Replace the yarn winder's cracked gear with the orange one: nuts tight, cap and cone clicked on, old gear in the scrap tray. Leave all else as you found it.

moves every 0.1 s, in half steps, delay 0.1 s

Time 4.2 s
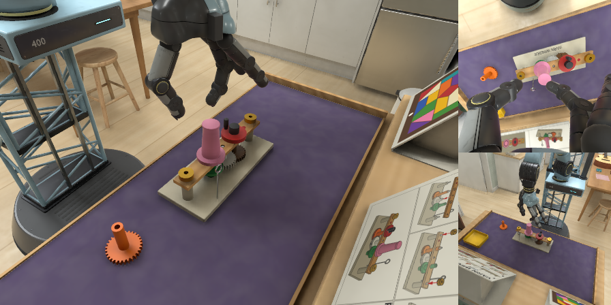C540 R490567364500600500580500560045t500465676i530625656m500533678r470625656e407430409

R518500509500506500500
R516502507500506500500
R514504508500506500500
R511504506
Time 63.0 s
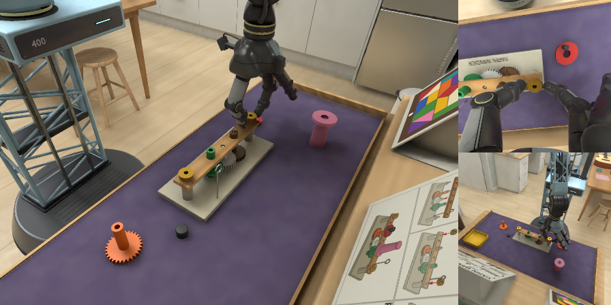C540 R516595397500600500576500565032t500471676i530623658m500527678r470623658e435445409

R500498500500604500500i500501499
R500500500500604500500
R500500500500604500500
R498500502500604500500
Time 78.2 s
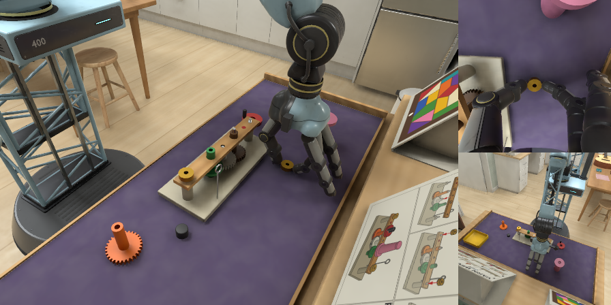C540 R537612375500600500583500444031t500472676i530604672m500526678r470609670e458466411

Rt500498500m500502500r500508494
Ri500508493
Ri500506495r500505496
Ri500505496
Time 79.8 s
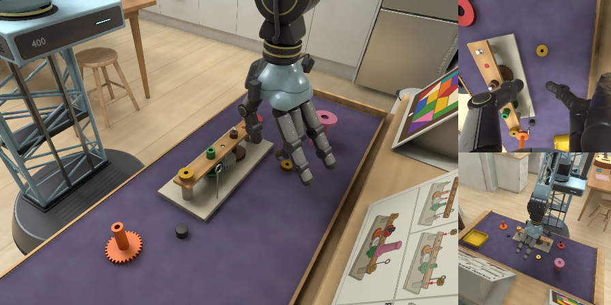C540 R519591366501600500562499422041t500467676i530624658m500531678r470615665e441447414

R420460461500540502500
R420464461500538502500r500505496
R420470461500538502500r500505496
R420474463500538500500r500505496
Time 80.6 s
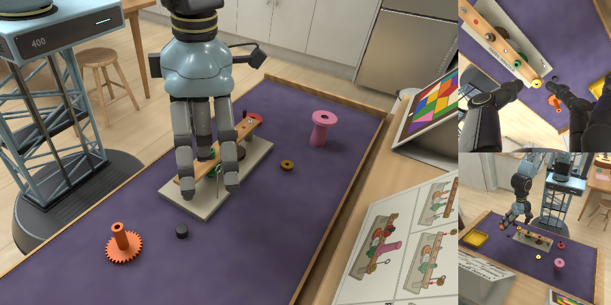C540 R488581351501600500514500401041t500467676i530625656m500531678r470624658e427437415

R482528491
hold
hold
hold
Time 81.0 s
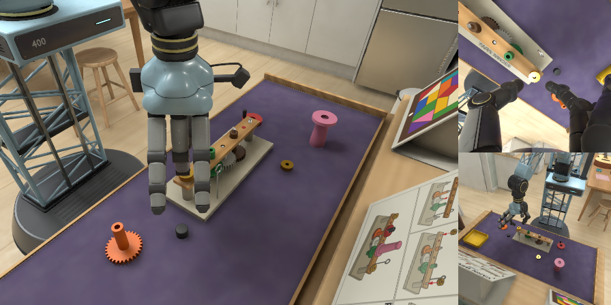C540 R484585350500600500508500400041t500467676i530625656m500531678r470624657e428438414

hold
hold
R500512500t500501500m500498500
R500526502500502500500t500503499i500499501m500496499
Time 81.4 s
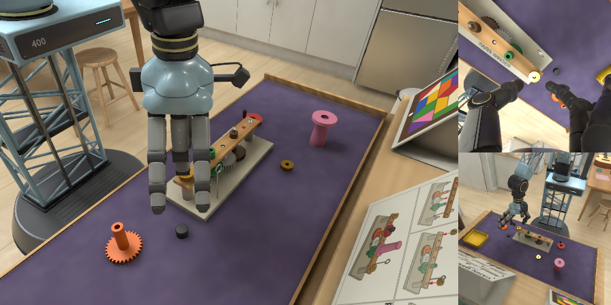C540 R484585350500600500508500400041t500467676i530625656m500531678r470624657e428438414

R502540502t500508498i500494505m500488497r500495504
R500544502t500501500i500499501m500498500r500501500
R500536500i500501499m500503501
R500524500
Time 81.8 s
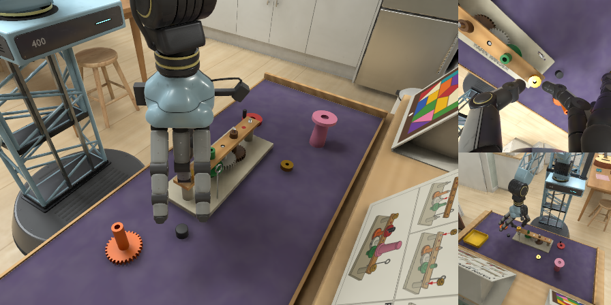C540 R484592350500600500507500400029t500471675i530622659m500524677r470622659e431441412

R500510500
hold
R500500500
R500500500t500503500m500496500
Rt500504500m500495500
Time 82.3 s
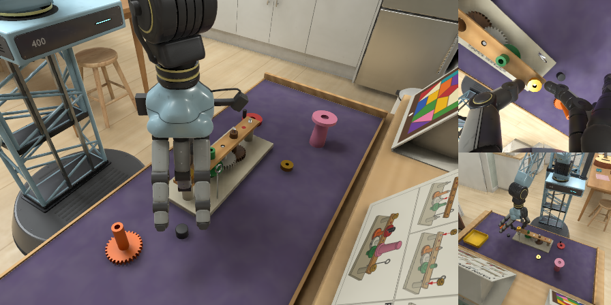C540 R484596350500600500507500400037t500469676i530625657m500529678r470625657e432442411

Rt500504500m500495500
Rt500504500m500495500
Rt500504500m500496500
Rt500504500m500499500
Rt500503499i500499501m500494498r500499501
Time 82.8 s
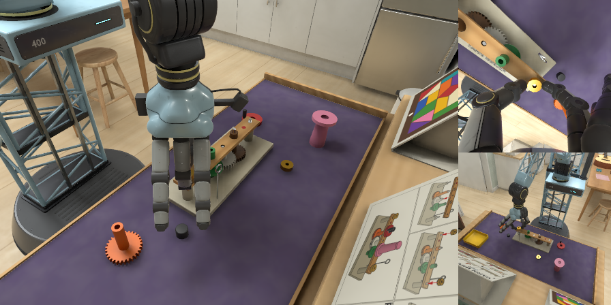C540 R484595350500600500507500400026t500474676i530625657m500524678r470625657e432442411

Rt500510496i500494505m500482493r500494505
Rt500517493i500493506m500471487r500493506
Rt500519493i500492506m500469486r500492506
Rt500519493i500492506m500469486r500492506
Ri500492506r500492506
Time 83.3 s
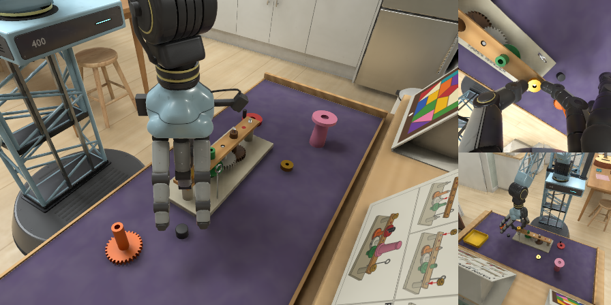C540 R484596350500600500507500400022t500476675i530618662m500521677r470618662e432442411

Ri500492505r500492505
Ri500492505r500492505
Ri500492505r500492505
R500498500500484500500i500492505r500492505
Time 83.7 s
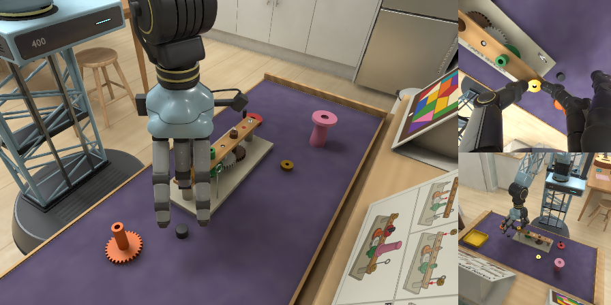C540 R484596350500600500508500400022t500476675i530607670m500521677r470607670e432442411

R500498500500458500500i500492505r500492505
R500498500500438500500i500493504r500493504e473496476
R500498500498432500500
R500498500500446500500
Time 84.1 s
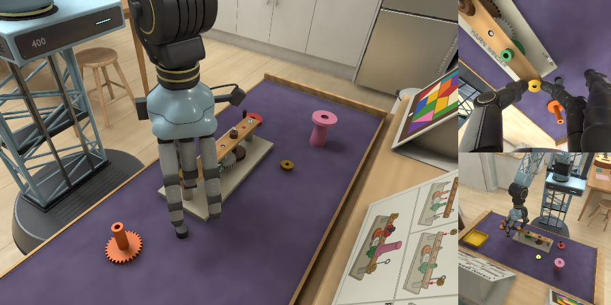C540 R484596350500600500538500408021t500476675i530598675m500521677r470598675e428442407

R500498500500472500500
hold
hold
hold
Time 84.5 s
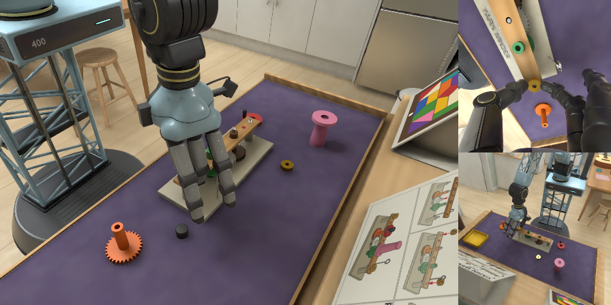C540 R484596350500600500555500416021t500476675i530597676m500521677r470597676e427442405

R500498500500474500500t500516494m500474489r500499500
R500496500500448500500t500511496m500481493
R498496498500436500500t500504499m500493498r500501500
R500496498500446498500t500499500m500499500r500501500
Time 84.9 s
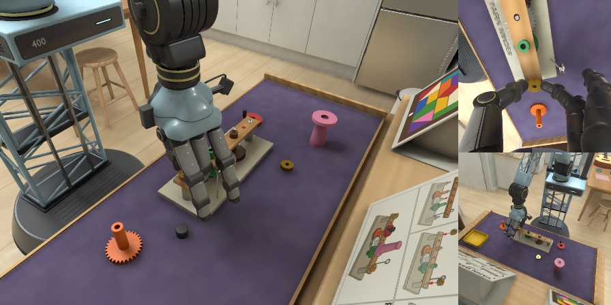C540 R484595350500600500568500427022t500476675i530597676m500521677r470596676e426442404

R500498500500502498500m500500499
R500500500500564500500m500501499
R500500502500598500500t500500499
R500500502500606500500t500498500m500502500
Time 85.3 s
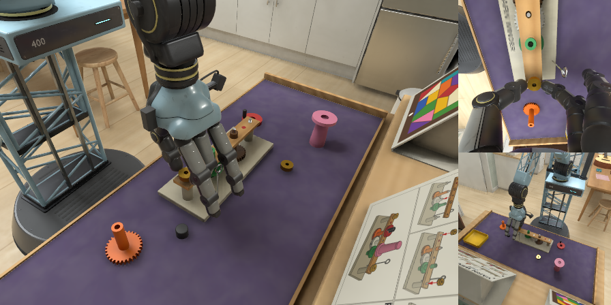C540 R484595350500600500563500422026t500474675i530597676m500523677r470597676e427442406

R498500500500606500500t500498500
R500500500502604500500m500501500
R502500500502604500500t500500499
R500500500500604500500t500500501i500508496m500501500r500508496
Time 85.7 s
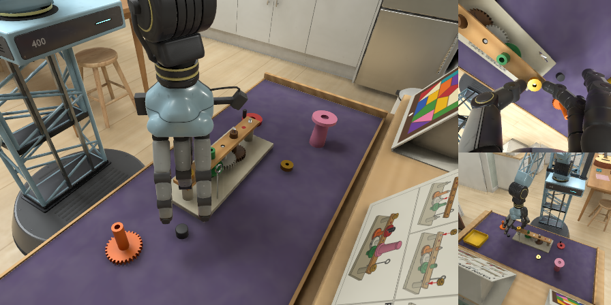C540 R484595350500600500492500400029t500472675i530597676m500525677r470597676e434443413

R500500502500604500500t500499500i500516491m500502500r500515491
R500500502500604500500t500499501i500520487r500515491
R500500500500604500500t500501501i500520485m500499501r500521485
R500502500500604500500t500504501m500496501
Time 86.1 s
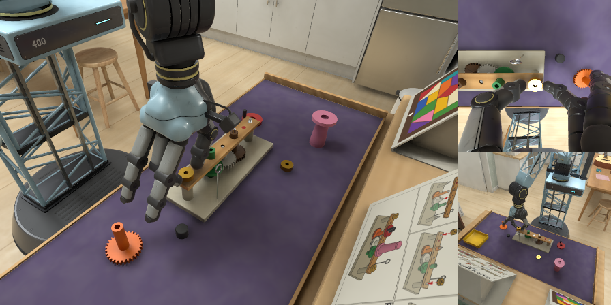C540 R484595350500600500426500433031t500472676i530614666m500526677r470612667e441444420

R500500500500600500500t500504500
R500500500500538500500t500502499m500497499
R500500500500456500500t500504498i500498502m500492497r500498502
R500500498498406500500t500508497i500493506m500486495r500493506
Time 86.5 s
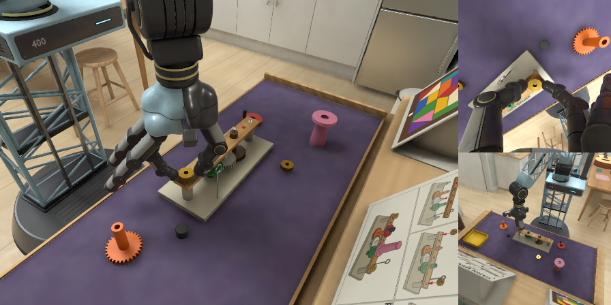C540 R484595350500600500404500471026t500475676i530624658m500525678r470624657e444445423

R500500498498394500500t500510497m500482494
R500500502500394500500i500492506m500485495r500492506
R500498500500394502500t500511497i500492506m500484495r500492506
R500498500500396500500i500492506m500484494r500492506e460490460
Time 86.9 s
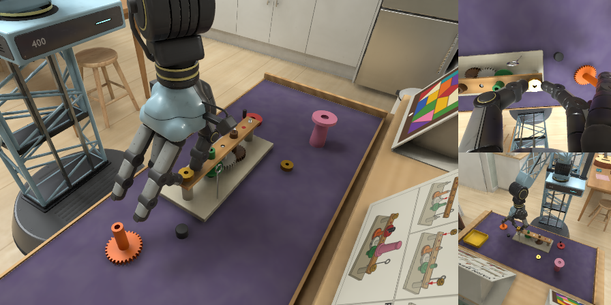C540 R484595350500600500441500419022t500477675i530617664m500522678r470617663e438443417

R500500500500396500500i500492505r500492505
R500500500500396500500t500510497i500493505r500492505
R500500500498396500500i500494503r500492505
R500500500500396500500t500508497i500495503m500487495r500493504
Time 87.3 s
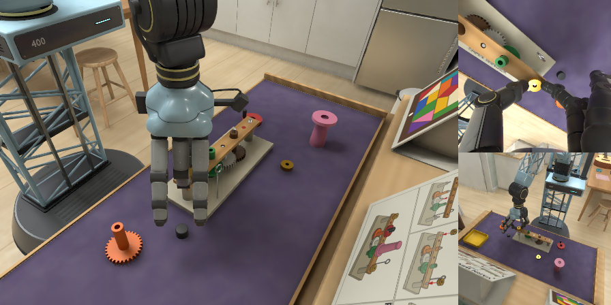C540 R484595350500600500522500402022t500477675i530607671m500522678r470606671e430442408

R500500498500396500500t500503499i500499500m500494498r500499500
R500500498500396500500t500499500i500504498m500500501r500505497
R500500498500448500500m500501500
R500500500500528500500m500501500r500504498
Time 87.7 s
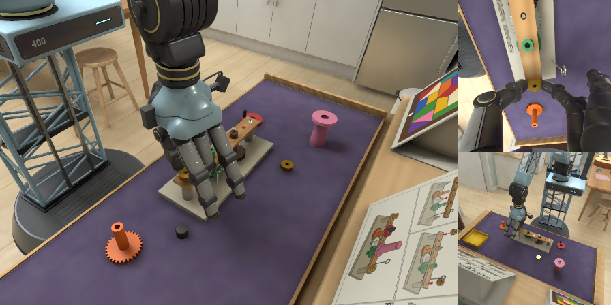C540 R484595350500600500581500442025t500475676i530606671m500523678r470605671e424442402

R500502500500586500500t500499500m500501499
R500500502500604498500t500498500m500502500
R500500500500606498500t500498500m500503500
R500500500502606500500m500502500
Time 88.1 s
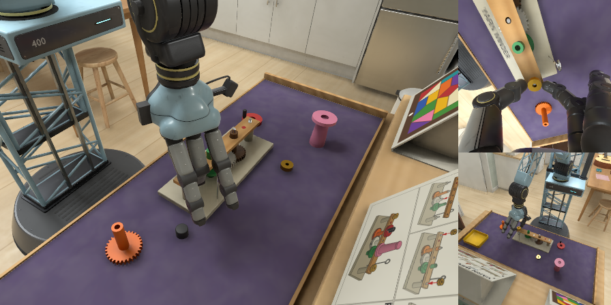C540 R484595350500600500545500411028t500474676i530608671m500525678r470608670e428442407

R500500502502606500500m500501500
R502500500500604500500t500499500i500506495r500506496
R500498500500604500500t500499500i500508494r500511492
R500500500500604500500t500499500i500510493r500513490
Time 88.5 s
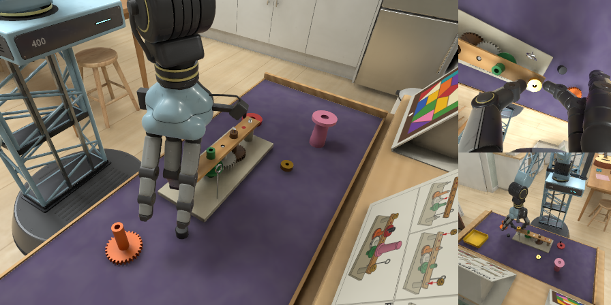C540 R484595350500600500463500407031t500472676i530610669m500526678r470611668e437443416

R500502500500604500500t500501500i500513489r500512490
R500502502500604500500t500504500i500510492m500496500
R500500502500604500500t500501500m500498500
R500498500500566500500t500501500m500499500
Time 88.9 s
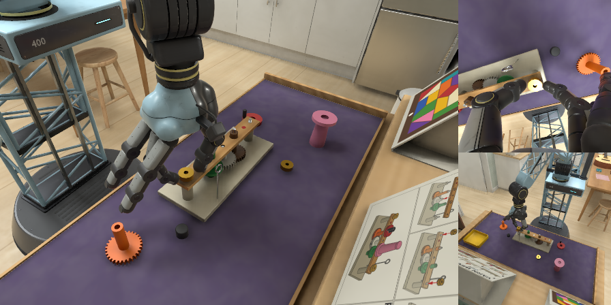C540 R484595350500600500409500458028t500473676i530624658m500525678r470624658e444445423

R500500500500488500500m500499500
R500502500500422500500t500505499i500498501m500493498r500498502e470490469
R500500498498396500500t500509497i500495505m500486495r500494505
R500498498498394500500t500512496i500493506m500482494r500493506
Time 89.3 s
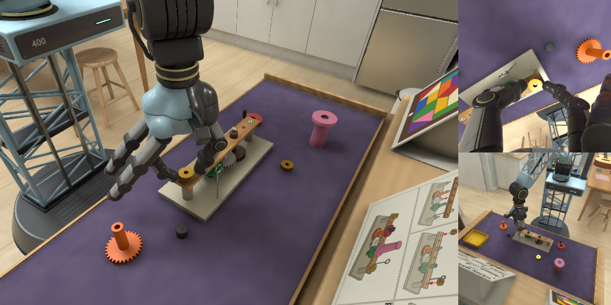C540 R484595350500600500412500453027t500474676i530624657m500524678r470624657e443445421

R500498500500394500500i500492506r500492506
R500498500500396500500i500492506r500492506
R500498500500396500500i500492506r500492506
R500498500498396500500i500492505r500492505
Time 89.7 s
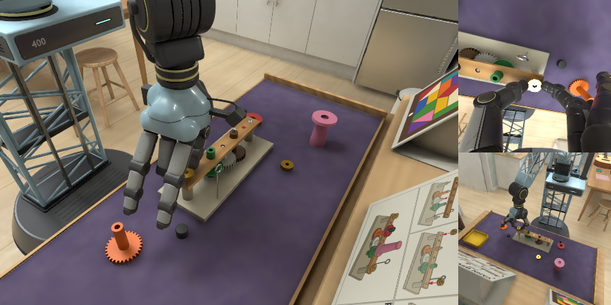C540 R484595350500600500477500403023t500476675i530614665m500522677r470614665e434442413

R502498500500396500500i500492505r500492505
R500498500500396500500i500492505r500492505
R500498500500396500500t500506498i500498501m500491497r500498502
R500498500500396500500t500501500i500504498m500499500r500504498
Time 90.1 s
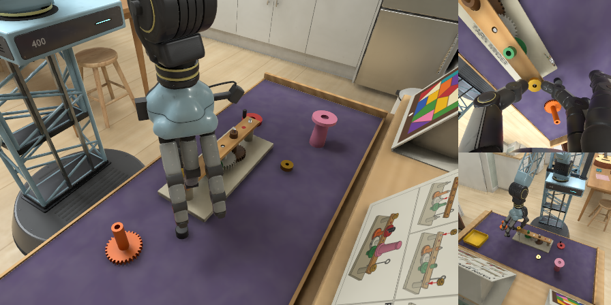C540 R484595350500600500550500413023t500476675i530605671m500522678r470605671e427442406

R500498500500408500500t500499500m500501500
R500500500500446500500
R500500500500482500500t500499500i500501499m500501500
R500500500500498500500r500501499
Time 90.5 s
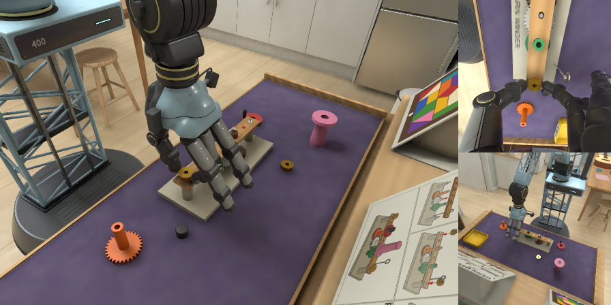C540 R484595350500600500587500450027t500474676i530610669m500524678r470609669e423442402

Rt500498499m500502499
hold
Rm500501500
Rt500499500i500506496r500506496
R500502500t500499501i500510493m500501501r500510493
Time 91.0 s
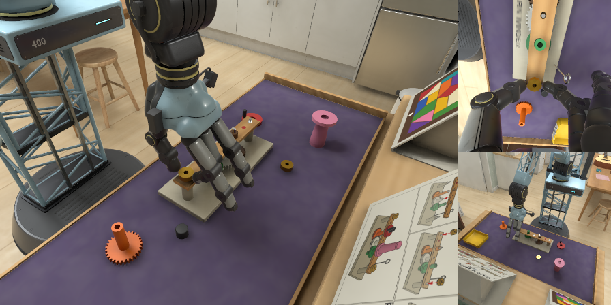C540 R484595350500600500587500450030t500472675i530610668m500526677r470610668e423442402

Ri500511492r500511492
Ri500508493r500509493
Ri500505495
Ri500503497r500503497
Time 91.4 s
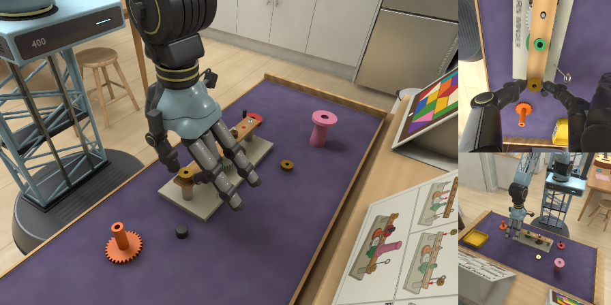C540 R484595350500600500587500450032t500471676i530621660m500527678r470622659e423442402

R500500500500502500500
R500500500500530500500r500502498
R500500500500570500500r500504496
R500498502500596500500i500505496e525498526
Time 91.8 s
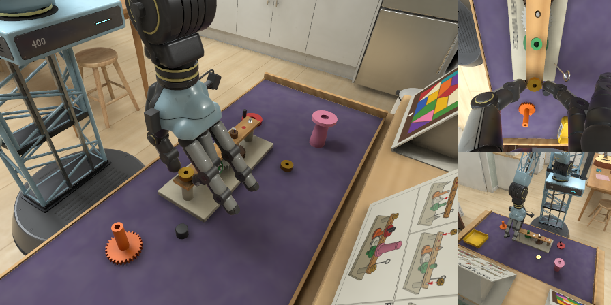C540 R484595350500600500579500438032t500471676i530621661m500527678r470622660e424442402

R500498502500604500500
R500500500502604500500
R500502500502604500500i500501499
R500500500500604500500
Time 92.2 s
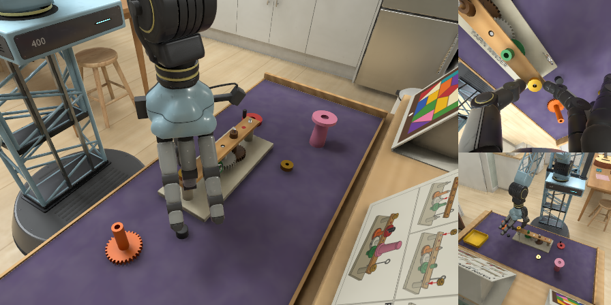C540 R484595350500600500516500401032t500471676i530625657m500527678r470622660e430442408

R500498500500604500500
R502500502500604500500
R502502500500604500500
R500500500500604500500m500499500r500503497
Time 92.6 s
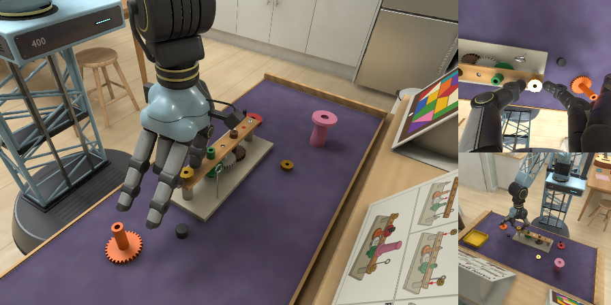C540 R484595350500600500437500423032t500471676i530625657m500527678r470622660e438444417

R498500500500604500500t500504500m500496500
R500500500500604500500t500502499m500497499
Rt500501500m500499500
R500500500498480500500t500503500
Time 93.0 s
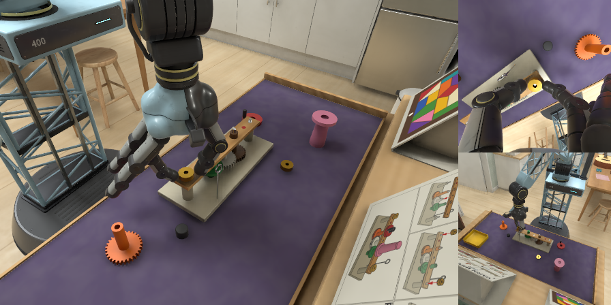C540 R484595350500600500403500477028t500473675i530625657m500525678r470621660e445446423

R498500498498418500500t500503499i500499501m500493498r500503497
R498500498500394500500t500507498i500495504m500486496r500499500
R500498500500392502500t500511497i500493506m500482494r500495504
R500498500500394500500i500493506r500493505
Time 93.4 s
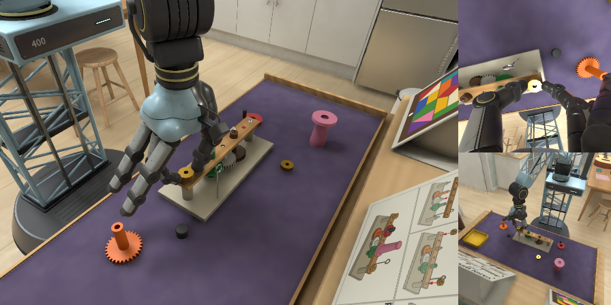C540 R484595350500600500430500429024t500475675i530622660m500522677r470618663e440444419

R500498502500396500500t500511497i500492506r500495504
R500498500500396500500i500492506m500483494r500497502
R500500500500396500500i500492506r500499500
R500498500500396500500i500492505r500499501
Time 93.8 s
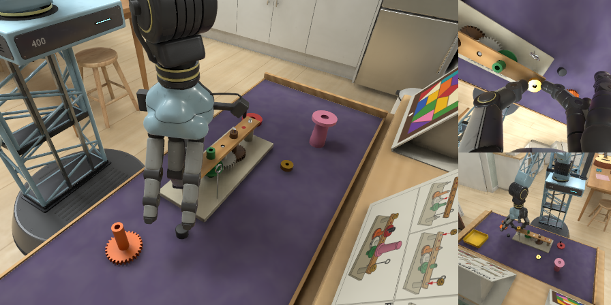C540 R484595350500600500507500400023t500476675i530612667m500522678r470609670e432442410

R500498500500396500500i500492505r500496502
R500500500500396500500t500505498i500499501m500492497r500498501
R500500500500396500500t500501500i500505497m500499500r500501500
R500500500500426500500t500499500m500501500
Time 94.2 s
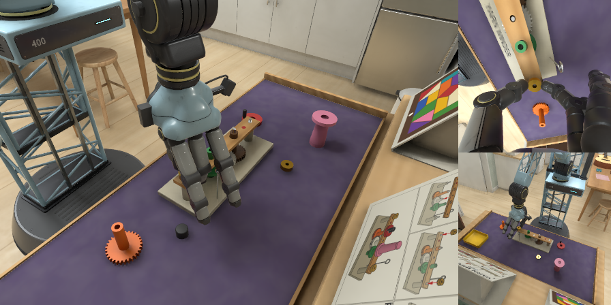C540 R484595350500600500573500432024t500475676i530609670m500523678r470607671e425442404

R500500500500504498500
R500500500500572498500t500499500i500503498m500501500
R500500500502602500500t500499500m500501500
R500500500502606500500t500498500i500505497m500502500
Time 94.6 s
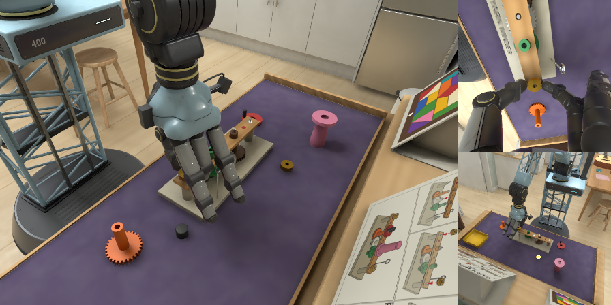C540 R484595350500600500550500414027t500474676i530610669m500524678r470609670e428442406

R500500500500606500500i500502498
R500498502500606500500
R502500502500604500500i500501499
R500500498500604500500i500509494m500501500r500507494
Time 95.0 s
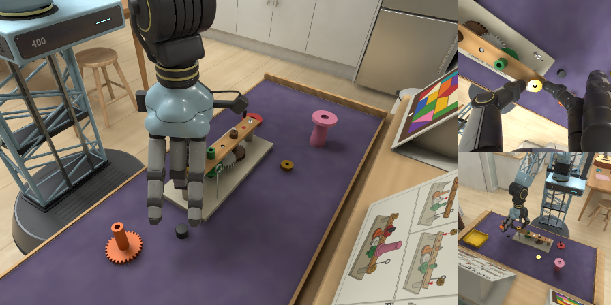C540 R484595350500600500477500403030t500472676i530607671m500526678r470609670e435443414

R500500500500604500500t500499500r500509494
R500500502500604500500r500510492e530508531
R500502502500604500500t500503500i500513489m500497500r500511491
R500500500500604500500t500501500m500498500
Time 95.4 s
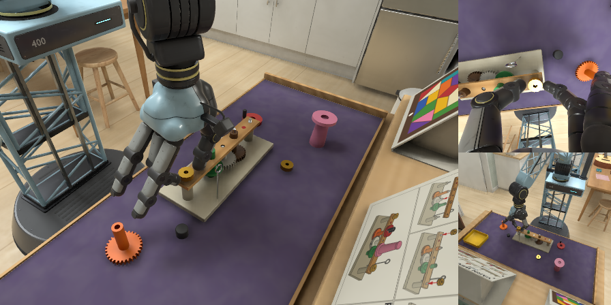C540 R484595350500600500422500437032t500471676i530615666m500526678r470618663e440444419

R500500500500586500500t500505499i500507494m500493498r500503498
R500500500500512500500t500503500i500505495m500498500r500502498
R500500498500438500500t500503499i500503497m500495499r500500499
R500500498500400500500t500506498i500501499m500489497r500497503
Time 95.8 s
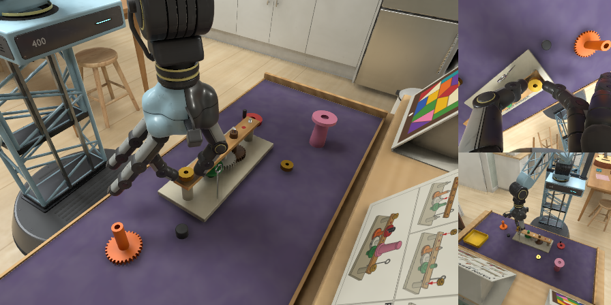C540 R484595350500600500406500466026t500475676i530620661m500525678r470623658e445446423

R500500500498394500500t500510496i500497503m500483494r500495504
R500498502498394500500i500494505r500493505
R500498500500394500500t500511497i500493506m500483494r500492506
R500500500500396500500t500510497i500493505r500492506
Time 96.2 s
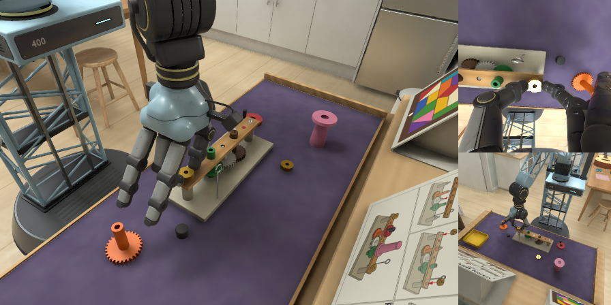C540 R484595350500600499454499411023t500476675i530616665m500523678r470615665e438443417

R500498500500396500500i500495504r500492505
R500498500500396500500i500494504r500492505
R500500500500396500500i500496503
R500498500500396500500t500507498i500499500m500488496r500497502
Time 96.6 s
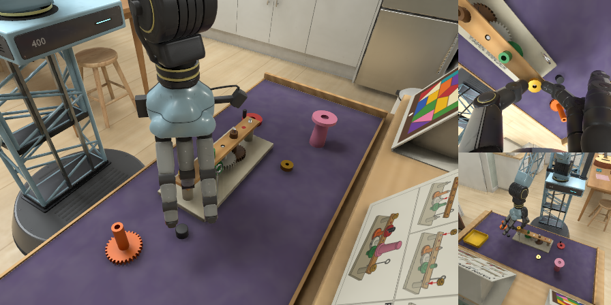C540 R484595350500600500527500404023t500476675i530607671m500522677r470606671e431442410

R500498500500396500500t500502499i500505497m500497499r500501499
R500500498500404500500t500499500i500506496m500501500r500503498
R500500500500470500500i500506496
R500500500500550500500m500501500
